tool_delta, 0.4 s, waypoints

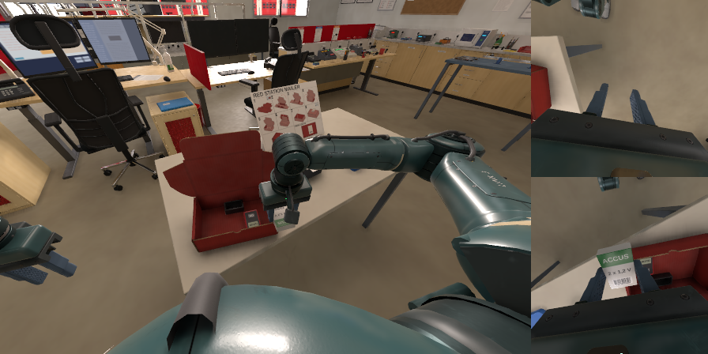R 43 398 281, -1 100 8, -96 1 -26, 50. L -420 378 126, 0 100 0, -96 1 -27, 40. Base. Head -16 43. Camera 549, 0 68 73, 100 0 0

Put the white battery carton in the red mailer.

R438634525500488502498 L500500500500500500500 E501500
